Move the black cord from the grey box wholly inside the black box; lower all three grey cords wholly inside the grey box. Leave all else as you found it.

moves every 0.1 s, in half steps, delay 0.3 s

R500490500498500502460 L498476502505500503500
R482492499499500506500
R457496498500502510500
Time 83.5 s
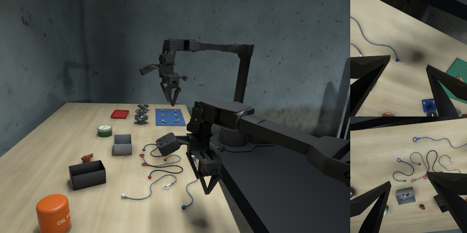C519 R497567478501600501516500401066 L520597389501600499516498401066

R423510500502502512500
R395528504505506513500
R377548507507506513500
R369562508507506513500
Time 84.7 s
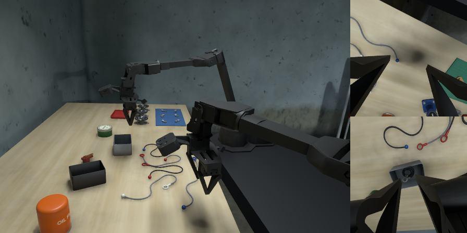C519 R454593481493600507513507401026 L520597389501600499516498401066

R471496499
hold
hold
hold
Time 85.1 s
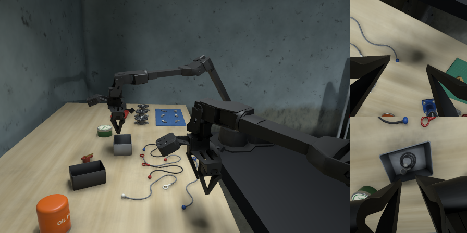C519 R446600481493599507513508401026 L520597389501600499516498401066

R494488499497498505497
R507506493494494499500
R521530484490490492500
R529556480488490488500
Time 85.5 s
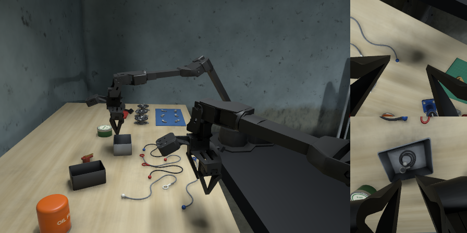C519 R446600481492599507514508401025 L520597389501600499516498401066

R525570481484492489500
R516564487482496491500
R505544495482498493500
R498520502487502496500
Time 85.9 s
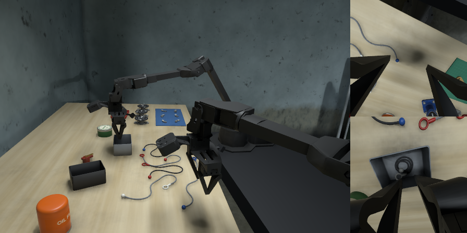C519 R449608478498600501520501402023 L520597389501600499516498401066

hold
hold
R498494498
R498496498
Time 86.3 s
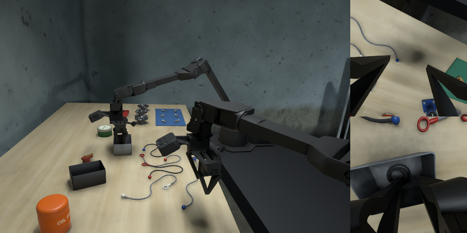C519 R450614477502600493520493402023 L520597389501600499516498401066

R500506498
R502516498
R502520498
R500516498
hold
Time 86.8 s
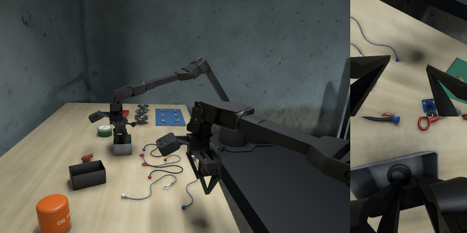C519 R451616477502600493519493402023 L520597389501600499516498401066

R502508498498498500497
R502508500
R502510500
R504510497500500498497
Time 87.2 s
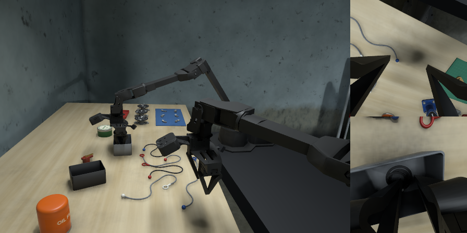C519 R450617477501600493519493402023 L520597389501600499516498401066

hold
R504510497500500498497
hold
R505510495502498498497
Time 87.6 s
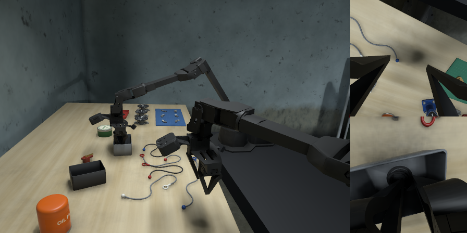C519 R450618478500600492520492402017 L520597389501600499516498401066

hold
R505510495502498498497
R505508495
R503482493502500502500
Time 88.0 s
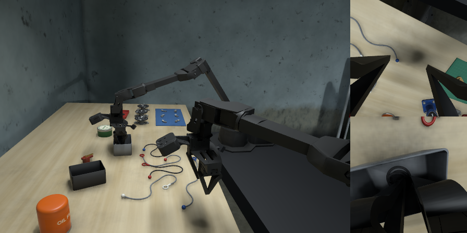C519 R450618478500600492519492402011 L520597389501600499516498401066

R502450489505500507500
R500406488507500513500
R495362487508498519497
R488328488504498524500
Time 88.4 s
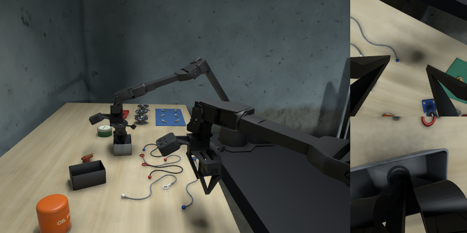C519 R450617478501600494518494402006 L520597389501600499516498401066

R487320494505500526500
R491328498501500524500
R497338496498500523500
R499360496495500519508
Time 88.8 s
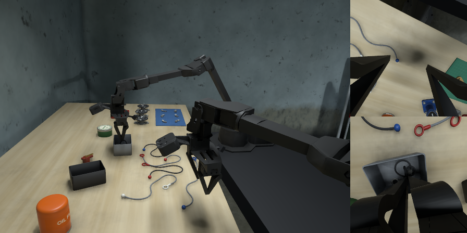C519 R451601477496600499519500402002 L520597389501600499516498401066

R499386494495500517500
R497416496
R497436496
hold
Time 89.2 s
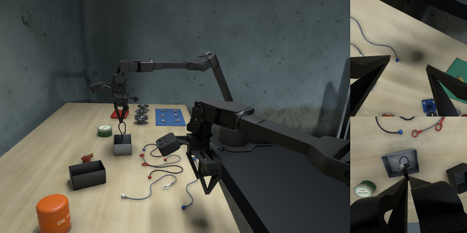C519 R450585477490599499519501402003 L520597389501600499516498401066

hold
hold
hold
hold
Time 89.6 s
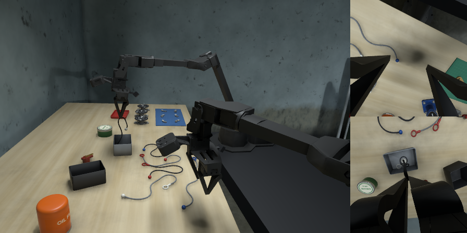C519 R450582477489599499519501402003 L520597389501600499516498401066

hold
hold
hold
hold
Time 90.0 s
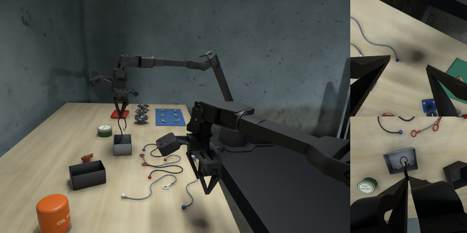C519 R450582477489599499519501402003 L520597389501600499516498401066

hold
hold
hold
hold
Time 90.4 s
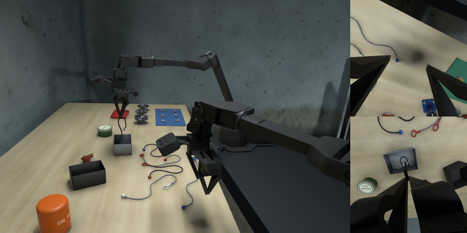C519 R450582477489599499519501402003 L520597389501600499516498401066

hold
hold
hold
hold
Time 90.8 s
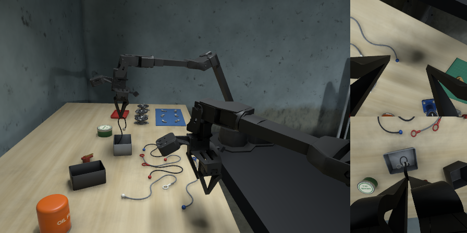C519 R450582477489599499519501402003 L520597389501600499516498401066

R502432500495500517500
R507402503492500524500
R512366510490500532500
R521344514488502535500
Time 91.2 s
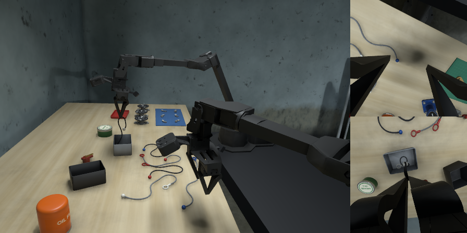C519 R450582477488599499519501402003 L520597389501600499516498401066

R524334518490502534500
R526332520490502534500
R525336516490502534500
R523344506488500535500
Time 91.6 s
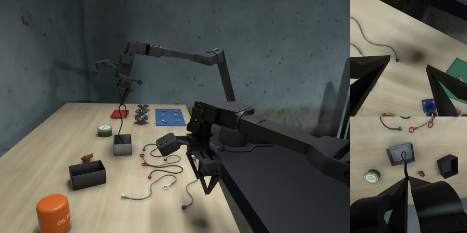C519 R452564478475597495519500402003 L520597389501600499516498401066

R514364489488498533500
R504384469488494531500
R491406441488488531500
R482422416488484531500
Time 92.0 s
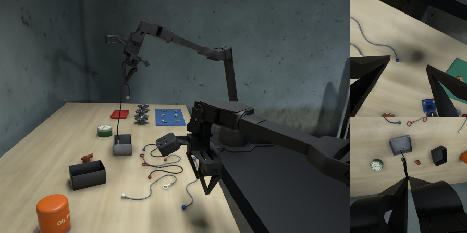C519 R454545479462592491519498402003 L520597389501600499516498401066

R471444391487480529500
R466458376489478527500
R467466368487478527500
R467474368487480529500
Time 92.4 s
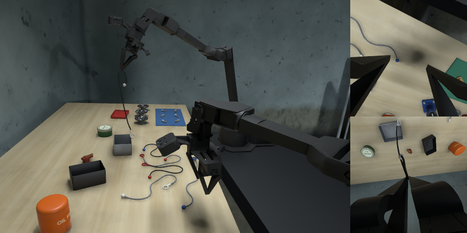C519 R452535468450585483526496404003 L520597389501600499516498401066

R466478376483482530500
R468478384483484530500
R471476400481486530500
R475476411483488528500
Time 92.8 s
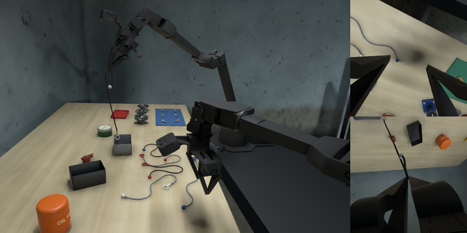C519 R446533447442577472538495408003 L520597389501600499516498401066

R484470428483490528500
R491468443482492524500
R497468464487496519500
R503468485490498512500
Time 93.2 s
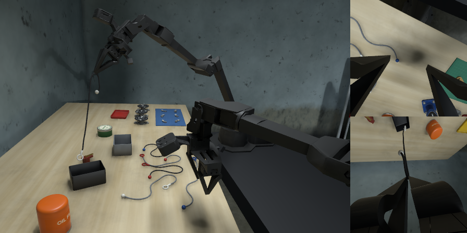C519 R441533432435566462545493411003 L520597389501600499516498401066

R508464499
hold
hold
hold
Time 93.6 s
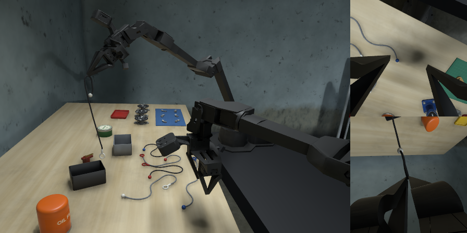C519 R439534427433561458547492412003 L520597389501600499516498401066

hold
hold
hold
hold
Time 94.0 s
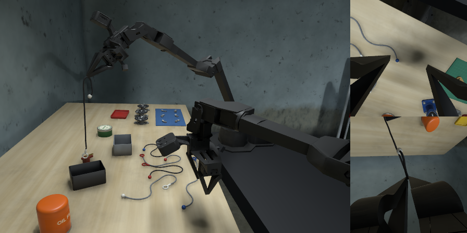C519 R439534427433561458547492412003 L520597389501600499516498401066

hold
hold
hold
hold
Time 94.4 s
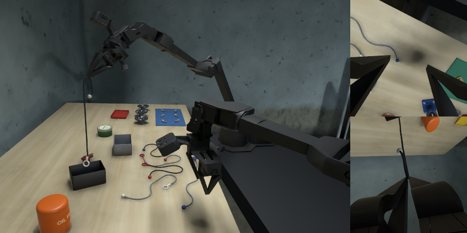C519 R439534427433561458547492412003 L520597389501600499516498401066

hold
hold
hold
hold
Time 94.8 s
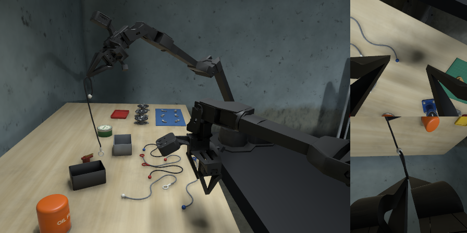C519 R439534427433561458547492412003 L520597389501600499516498401066

hold
hold
hold
hold
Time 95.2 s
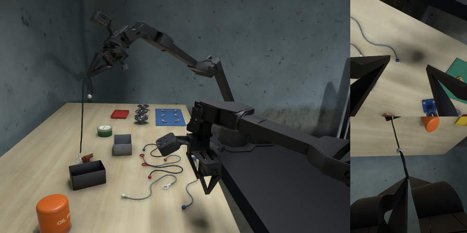C519 R439534427433561458547492412003 L520597389501600499516498401066

hold
hold
hold
hold
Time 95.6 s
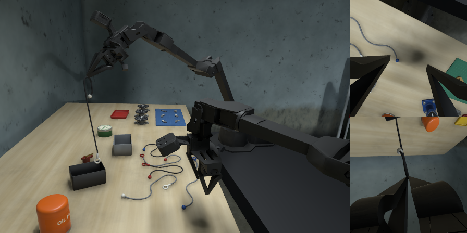C519 R439534427433561458547492412003 L520597389501600499516498401066

hold
hold
hold
hold
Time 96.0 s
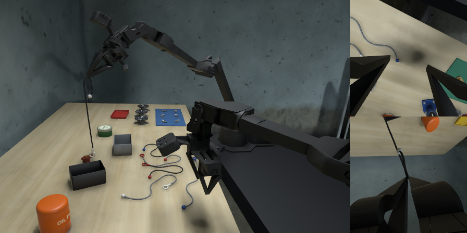C519 R439534427433561458547492412003 L520597389501600499516498401066

hold
hold
hold
hold
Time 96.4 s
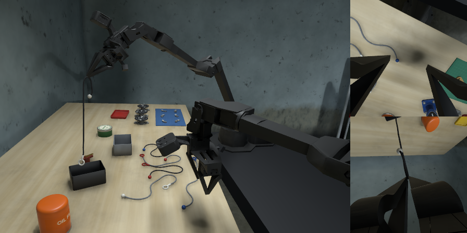C519 R439534427433561458547492412003 L520597389501600499516498401066

hold
hold
hold
hold
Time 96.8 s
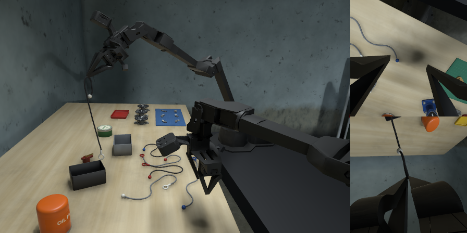C519 R439534427433561458547492412003 L520597389501600499516498401066

hold
hold
hold
hold
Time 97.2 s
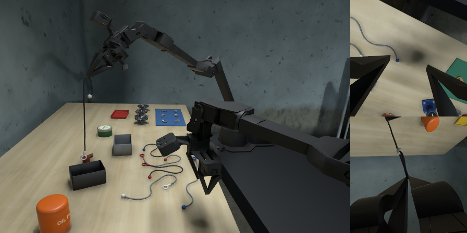C519 R439534427433561458547492412003 L520597389501600499516498401066

hold
hold
hold
hold
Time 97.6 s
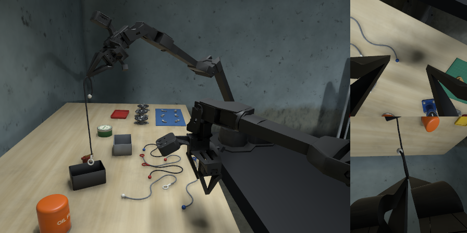C519 R439534427433561458547492412003 L520597389501600499516498401066

hold
hold
hold
hold
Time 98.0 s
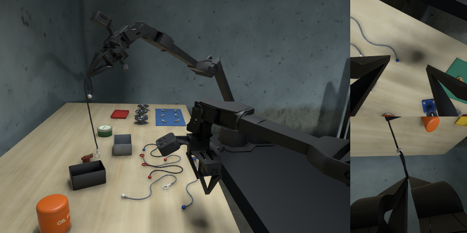C519 R439534427433561458547492412003 L520597389501600499516498401066

hold
hold
hold
hold
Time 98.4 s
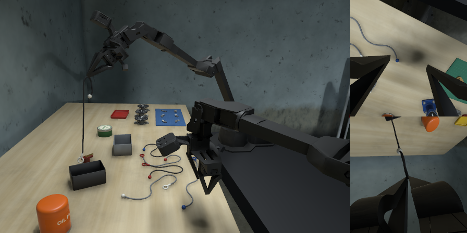C519 R439534427433561458547492412003 L520597389501600499516498401066

hold
hold
hold
hold
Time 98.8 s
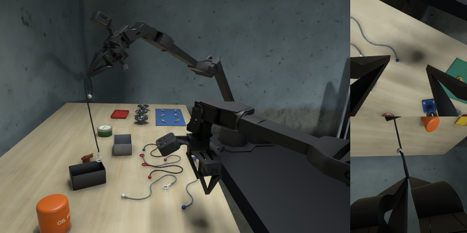C519 R439534427433561458547492412003 L520597389501600499516498401066

hold
hold
hold
hold
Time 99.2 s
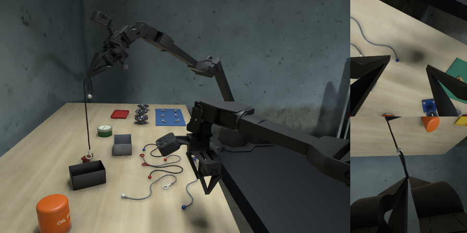C519 R439534427433561458547492412003 L520597389501600499516498401066

hold
hold
hold
hold
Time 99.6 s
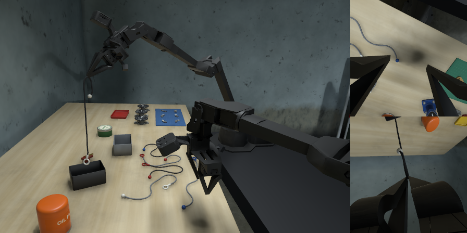C519 R439534427433561458547492412003 L520597389501600499516498401066

hold
hold
hold
hold
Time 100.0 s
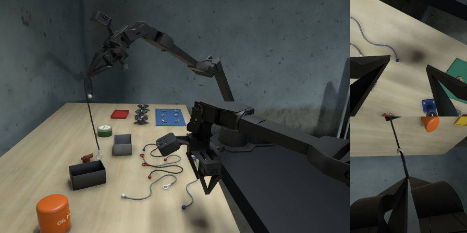C519 R439534427433561458547492412003 L520597389501600499516498401066

hold
hold
hold
hold
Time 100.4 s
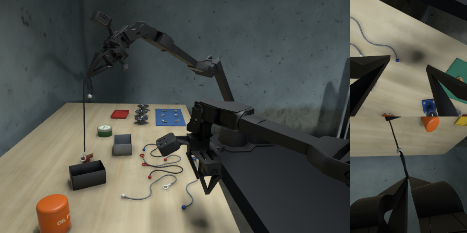C519 R439534427433561458547492412003 L520597389501600499516498401066

hold
hold
hold
hold
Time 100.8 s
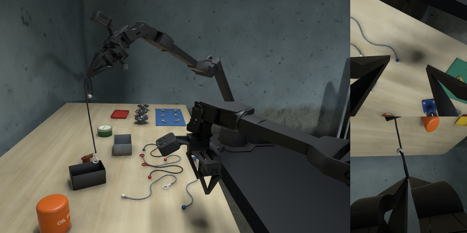C519 R439534427433561458547492412003 L520597389501600499516498401066

hold
hold
hold
hold
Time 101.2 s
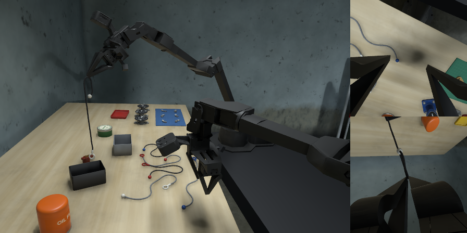C519 R439534427433561458547492412003 L520597389501600499516498401066

hold
hold
hold
hold
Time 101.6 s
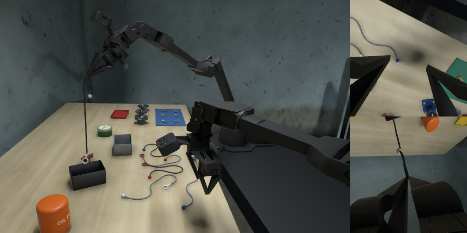C519 R439534427433561458547492412003 L520597389501600499516498401066

hold
hold
R513494502500500500500
R514530497505498493500
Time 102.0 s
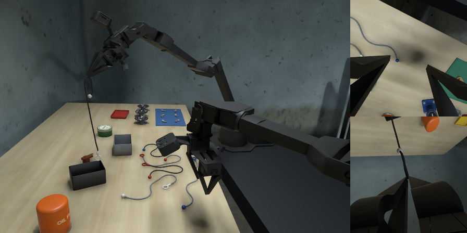C519 R439534427433561458547492412003 L520597389501600499516498401066

R511558496508498488500
R509562496508498488500
R504560499508500488500
R498562502506500491500
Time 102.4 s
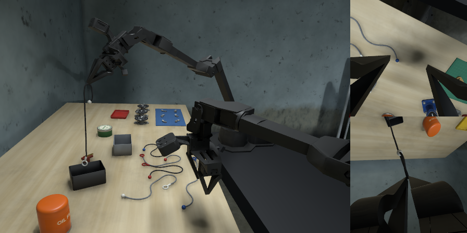C519 R439543426437567461547493412003 L520597389501600499516498401066

R494564503506502491500
R493566503506502491500
R493560505506502491500
R495560505508500490500
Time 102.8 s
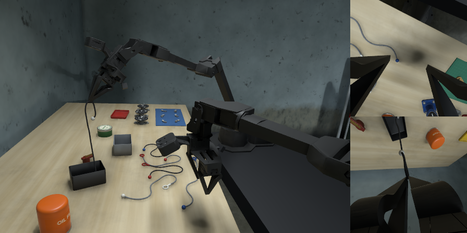C519 R439555426442573464547494412003 L520597389501600499516498401066

R495566505508500488500
R494576503510500486500
R494592503513502481500
R494608501514502479500
